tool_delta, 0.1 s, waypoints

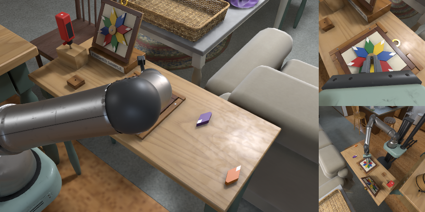R -72 754 784, -21 78 59, 94 0 34, 9. Base. Camera 809, 0 72 69, 100 0 0

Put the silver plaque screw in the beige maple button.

R499500501500499500491 B501500500
